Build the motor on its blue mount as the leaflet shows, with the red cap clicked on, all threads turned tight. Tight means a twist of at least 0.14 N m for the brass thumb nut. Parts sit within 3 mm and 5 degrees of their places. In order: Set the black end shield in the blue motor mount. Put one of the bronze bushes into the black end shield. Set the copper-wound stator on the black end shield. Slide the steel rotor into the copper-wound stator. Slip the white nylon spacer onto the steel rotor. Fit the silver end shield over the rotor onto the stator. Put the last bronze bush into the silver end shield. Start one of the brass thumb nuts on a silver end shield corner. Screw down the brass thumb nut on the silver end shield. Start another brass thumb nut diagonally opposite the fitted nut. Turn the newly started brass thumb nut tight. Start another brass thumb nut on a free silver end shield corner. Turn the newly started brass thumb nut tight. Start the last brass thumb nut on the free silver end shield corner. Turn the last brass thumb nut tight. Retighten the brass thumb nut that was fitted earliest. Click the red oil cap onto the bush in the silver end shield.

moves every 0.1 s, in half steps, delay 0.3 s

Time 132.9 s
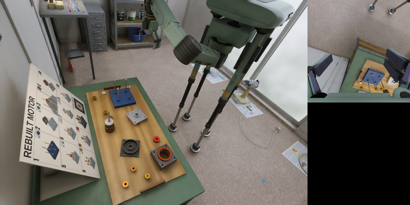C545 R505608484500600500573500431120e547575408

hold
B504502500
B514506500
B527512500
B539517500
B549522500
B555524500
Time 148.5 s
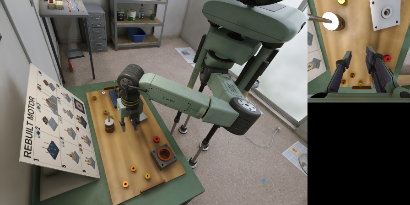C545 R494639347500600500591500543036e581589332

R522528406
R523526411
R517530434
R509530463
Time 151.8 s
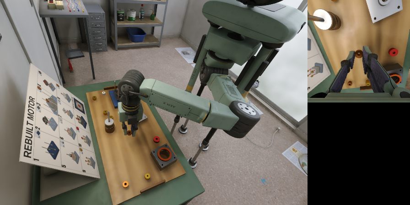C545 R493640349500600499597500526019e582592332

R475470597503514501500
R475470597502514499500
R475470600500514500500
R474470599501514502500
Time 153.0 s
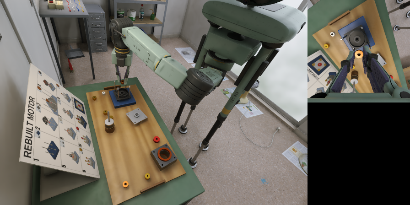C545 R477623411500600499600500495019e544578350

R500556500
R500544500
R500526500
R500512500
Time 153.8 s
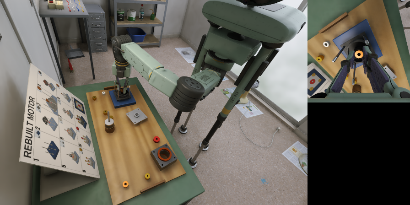C545 R477642414500600500600500492019e540586349

R499504498
R499508498
R500510500
R500510500
R500506500
hold
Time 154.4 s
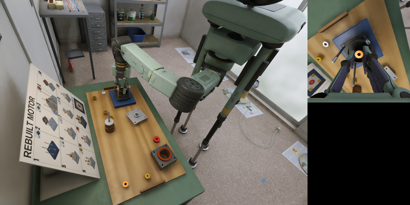C545 R476643414500600500600500492019e540587349

hold
R500502500
R500504500500500500510
R500504500500500500505
hold
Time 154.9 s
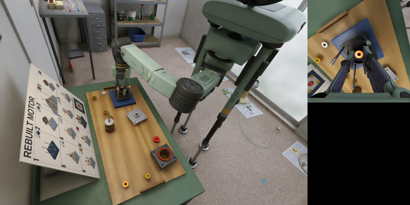C545 R476644414500600500600500492019e540587349

hold
hold
hold
R502474499
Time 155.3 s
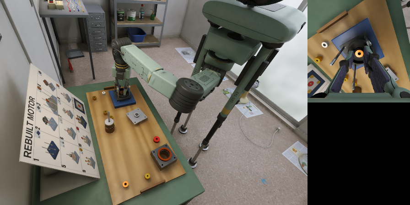C545 R476644414500600500600500492024e540587349

R502446499
R500422500
R502416496500500500540
R517430475500494500540
R533456448499486498540
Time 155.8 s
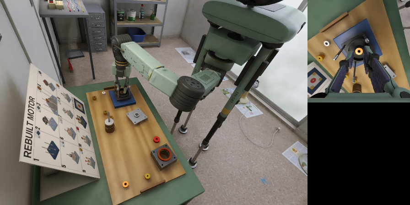C545 R477641413500600500600500492025e540585349

R548486423499482498540
R556510413500482500540
R559520408502480499540e592528447
R558522407502480499540
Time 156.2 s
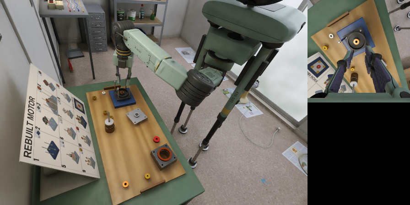C545 R479625410500600500600500495032e546578348

R558522407499480498535
R558520409499482498500
R559520408499482498500
R559522408499482498500
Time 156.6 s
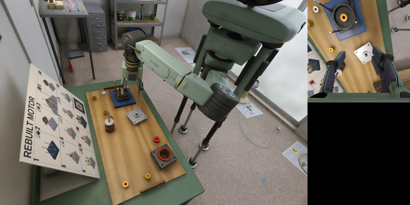C545 R492628389500600501599500511071e565582338

R559522408499480498500
R559520408499480498500e601490501
R558520409500482500500e596482508
R558520409500482500500
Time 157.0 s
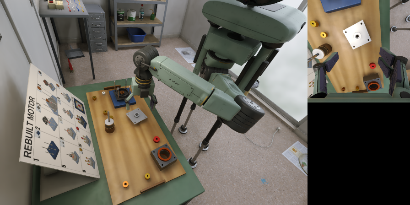C545 R505632370500600500597500524097e585587332

R558520409500482500500
R558520409499482498500
R556520413499482498500
R553520417499482498500
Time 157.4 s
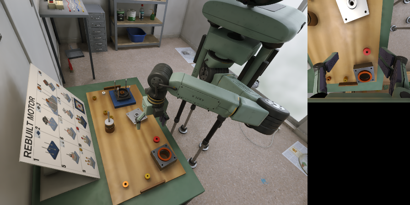C545 R517636351500600501593500538097e606587333

R539526436497484499500
R524528463498490501500
R509520485
R504508495499498498500
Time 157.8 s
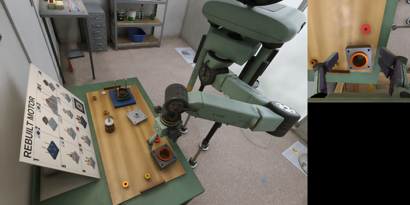C545 R529641332500600501587499549097e619591336

hold
hold
R498518501
R498536501
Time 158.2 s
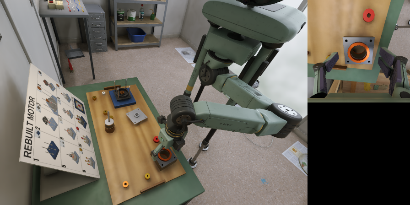C545 R533645327500600500584500554097e622593336

R498544501
R500536500501500502490
R500524500
R500512500
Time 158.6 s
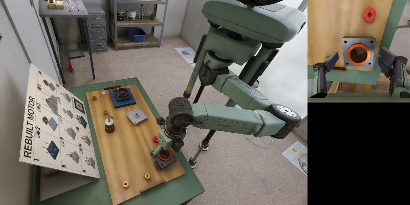C545 R532647327501600500584500554097e622595336

hold
hold
R500500500500500500480
hold
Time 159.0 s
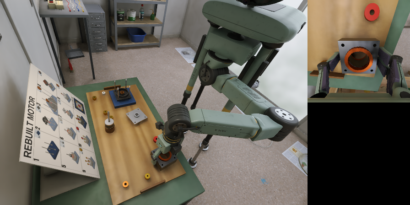C545 R532654328500600500584500554087e622597336

hold
hold
hold
hold
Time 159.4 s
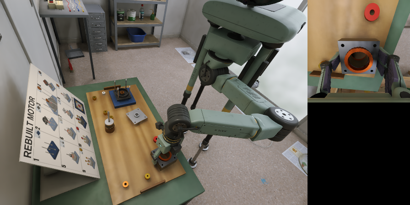C545 R532654328500600500584500554080e622597336

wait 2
R494482509
R485462524
R468452550498502501500
R455450570498504501500
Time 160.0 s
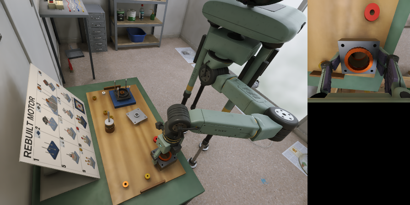C545 R532654328500600500584500554080e622597336

R447456583500504500500
R447458583500504500500
R448460582500504500500
R448460584
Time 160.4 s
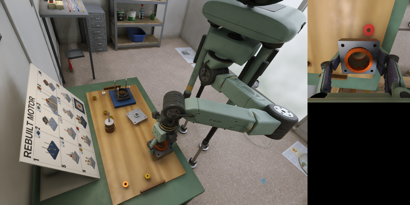C545 R526647337500600500585500553080e617593335

R446462586500504500500
R446460586
R447460583501504502500
R448460582
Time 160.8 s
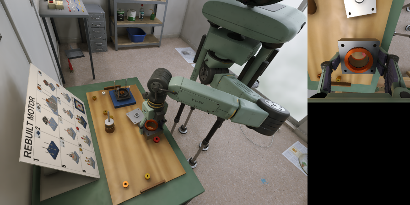C545 R516640352500600499586500551080e602586333

R448462582501504502500
R446460586
R447460583500504500500
R449462583
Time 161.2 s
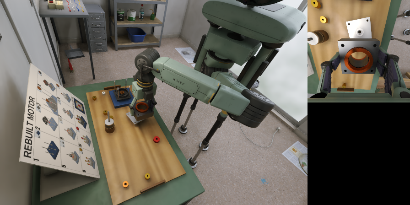C545 R504632372500600500588500548080e585579335

R448462582501504502500
R447460583
R447460583500504500500
R448466582e415500546
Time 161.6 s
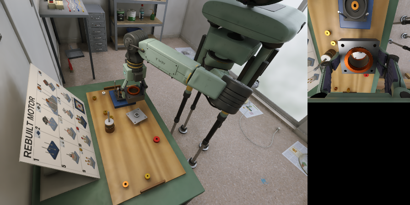C545 R492624390501600500589500546080e567573340

R459498565501504502500e428532528
R470530546e448540515
R485542522e474528505
R497536507e492516498
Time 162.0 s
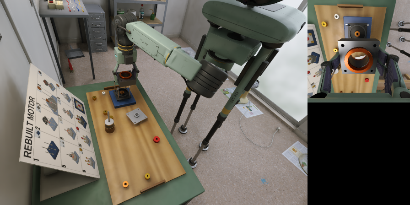C545 R482618406501600500590499544080e549569350

R503520501500502500500
R502506499
R500498500
hold
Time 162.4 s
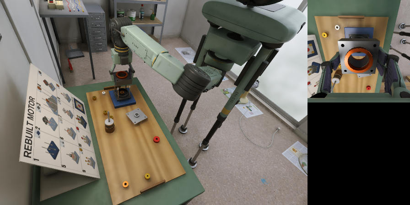C545 R477624414500600500590500543080e542576352

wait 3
R502496499
R502498499
R503504501
R501506502
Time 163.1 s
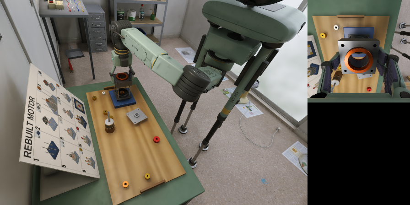C545 R477627414500600500591499542080e541576352

R500506500
R500506500
R501508502
R501506502
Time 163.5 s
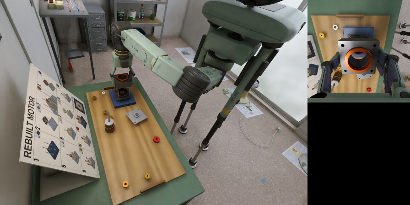C545 R477628414500600500591500542080e541577351

hold
hold
hold
R500514500
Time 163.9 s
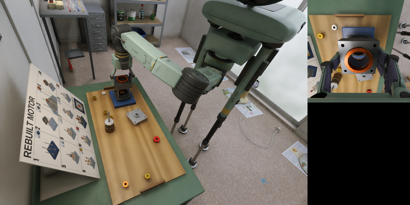C545 R477631414501600500591499542080e541578351

R500534500
R502546499
R502542499
R500530500
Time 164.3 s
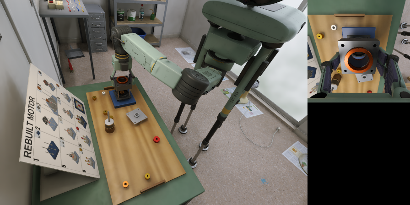C545 R477633414500600500591500542080e541579351

R500518500
R501506502
hold
hold
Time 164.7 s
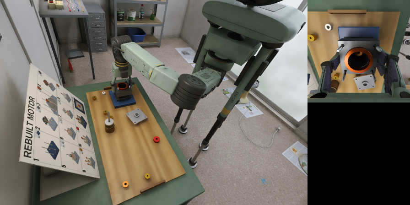C545 R477642414501600500591499542080e541583350

R500500500500500500510
R500500500500500500509
hold
hold
hold
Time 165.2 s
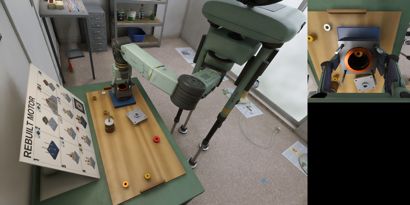C545 R477643414500600500591500542080e540584350

R502500499
hold
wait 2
R500474500
R500448500500500500460
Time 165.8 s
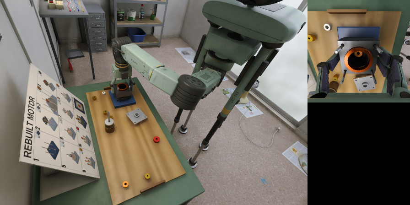C545 R477643414500600500591500542089e541584349

R500428500500500500460
R498420494500500500460
R494432466500500500460
R491452432500498500460
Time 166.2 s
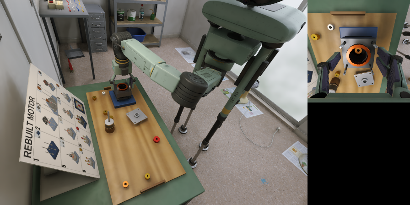C545 R477636414500600500591500542087e541581350

R490474408500498500462
R489488400
R489494395
R490494397
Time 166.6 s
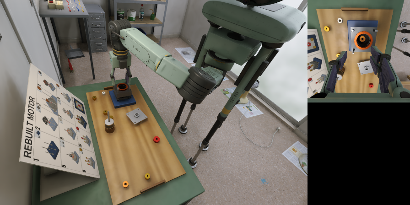C545 R476624407500600501591500542059e545576349

R489494395
R488494398
R489494400
R491496406
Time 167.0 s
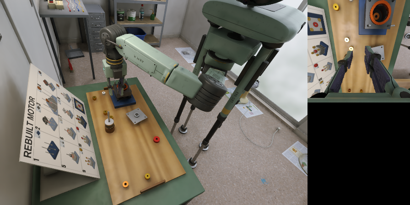C545 R474622385500600501590500543030e553578344

R493508431
R494518458
R497516481
hold
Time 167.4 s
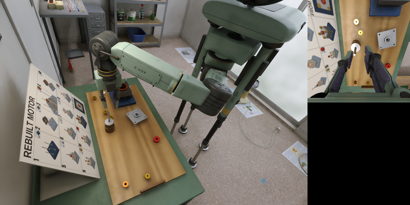C545 R472621362500600501590499543030e557579341

hold
hold
R498516501
R498534501
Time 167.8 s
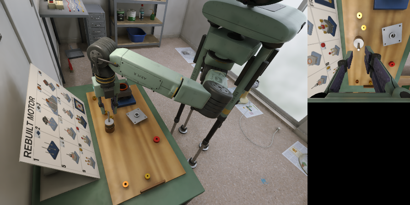C545 R471623358500600501590500543030e558581341

R500544500
R500544500
R500540500
R500532500500500500486
